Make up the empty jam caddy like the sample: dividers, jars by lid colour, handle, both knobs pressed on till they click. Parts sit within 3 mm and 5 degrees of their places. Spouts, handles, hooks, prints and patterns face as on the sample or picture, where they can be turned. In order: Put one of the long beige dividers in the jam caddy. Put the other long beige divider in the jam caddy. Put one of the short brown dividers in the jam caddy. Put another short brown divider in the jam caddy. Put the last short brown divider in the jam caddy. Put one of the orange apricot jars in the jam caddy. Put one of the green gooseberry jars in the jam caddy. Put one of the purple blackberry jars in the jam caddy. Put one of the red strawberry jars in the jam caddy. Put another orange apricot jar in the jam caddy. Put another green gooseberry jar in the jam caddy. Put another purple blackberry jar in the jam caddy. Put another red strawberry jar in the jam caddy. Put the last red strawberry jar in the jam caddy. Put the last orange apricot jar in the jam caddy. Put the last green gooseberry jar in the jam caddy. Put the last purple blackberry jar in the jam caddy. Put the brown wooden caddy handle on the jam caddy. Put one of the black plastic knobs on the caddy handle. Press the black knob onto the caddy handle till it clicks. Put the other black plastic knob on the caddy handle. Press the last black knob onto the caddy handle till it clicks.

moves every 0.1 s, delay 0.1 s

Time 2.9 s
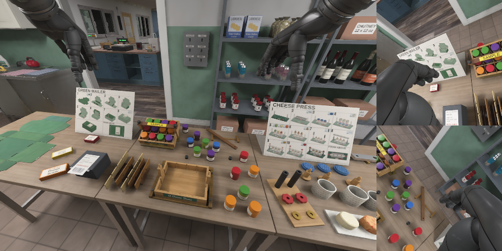C534 R557526340500600501477499597096t515488623i521606624m504606625r487607622l472604602e613503260 L433525352500600501523501403096t515512623i521394624m504394625r487393622l472396602e400527279 E487533

R499479500e500479501 L499480500499500500500e504484503
R499480500e501479500 L499481500e503485503
R499483499e502480500 L499484499e501487503
R499488499e502484500 L499488499e500492503
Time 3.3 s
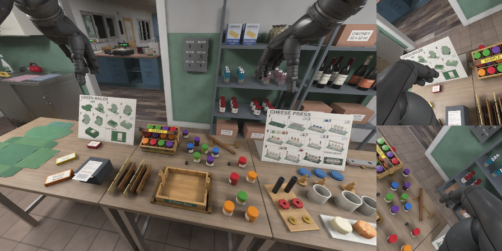C534 R556527342500600500477500597096t515488623i521606624m504606625r487607622l472604602e612503262 L432527354500600500523500403096t515512623i521394624m504394625r487393622l472396602e402529282 E487533

R499492499e501491501 L499492499e502498504
L499496499e503502504
hold
hold
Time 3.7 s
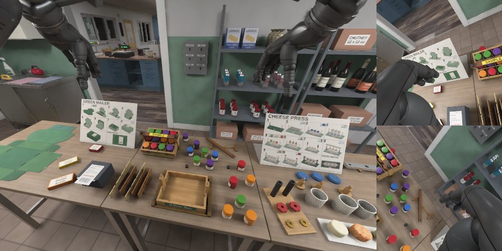C533 R556530343500600500477500597096t515488623i521606624m504606625r487607622l472604602e613504263 L432529354500600500523500403096t515512623i521394624m504394625r487393622l472396602e402533284 E487533

R499497498
B504500500
B515500500
B528500500
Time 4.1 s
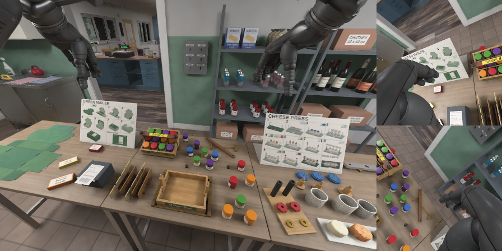C533 R556529343500600500477500597096t515488623i521606624m504606625r487607622l472604602e612504264 L432528354500600500523500403096t515512623i521394624m504394625r487393622l472396602e402533285 E487533

B540499500
B547499500
B548499500
B544500500
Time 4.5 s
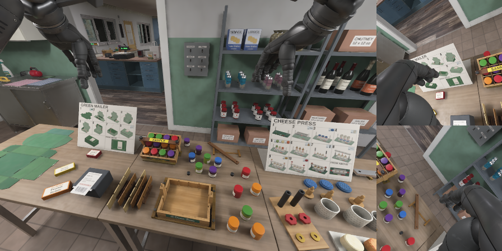C533 R556529344500600500477500597096t515488623i521606624m504606625r487607622l472604602e612503265 L432528355500600500523500403096t515512623i521394624m504394625r487393622l472396602e402533286 E487533

B536500501
B523500500
hold
hold
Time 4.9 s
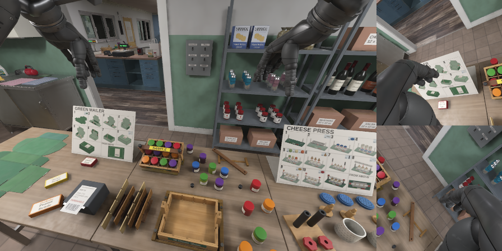C534 R557530342500600499477501597096t515488623i521606624m504606625r487607622l472604602e614504259 L432529353500600499523499403096t515512623i521394624m504394625r487393622l472396602e402532281 E487533

hold
hold
hold
hold
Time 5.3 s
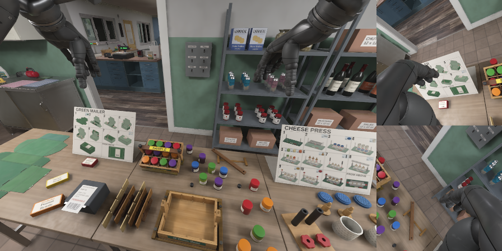C533 R556529343500600501477499597096t515488623i521606624m504606625r487607622l472604602e612504264 L432528354500600500523500403096t515512623i521394624m504394625r487393622l472396602e402532286 E487533

hold
hold
hold
hold
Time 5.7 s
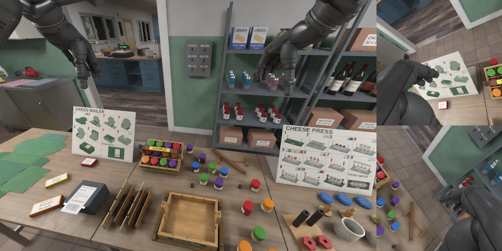C534 R556529343500600500477500597096t515488623i521606624m504606625r487607622l472604602e613504262 L432529354500600499523499403096t515512623i521394624m504394625r487393622l472396602e402532283 E487533

hold
hold
R500499500 L499500500
R503499499500500499500
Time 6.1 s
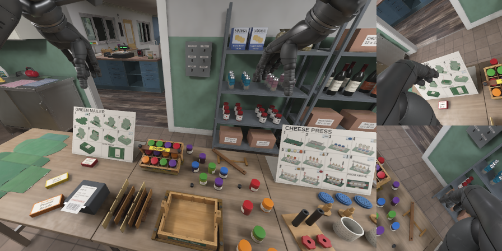C533 R556529343500600500477500597096t515488623i521606624m504606625r487607622l472604602e612504263 L432528354500600500523500403096t515512623i521394624m504394625r487393622l472396602e402532284 E487533

R508500497501501498500e502500494
R513500496501501497500e502499490
R517500494501501496500e503500487
R521501494501501496500e504501485
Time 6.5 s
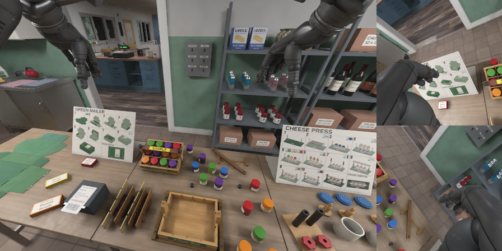C533 R560530343502600501478500598096t515488623i521606624m504606625r487607622l472604602e613504261 L432529354500600500523500403096t515512623i521394624m504394625r487393622l472396602e402533284 E487533

R526502493501502495500e505501482
R531503491501502494500e506502479
R534504489501502494500e507504477
R537506487501502494500e508506475
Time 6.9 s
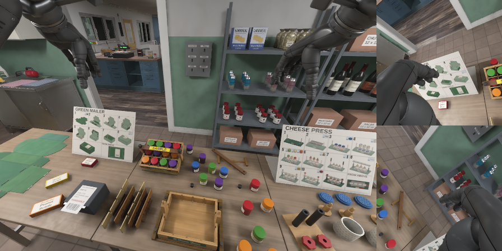C533 R571531340509600502480500598096t515488623i521606624m504606625r487607622l472604602e615504254 L432528354500600500523500403096t515512623i521394624m504394625r487393622l472396602e402532284 E487533

R540508485500502494500e508508473
R542511483499502494500e508510472
R543513481499501495500e509512471
R544517478499501496500e509515469
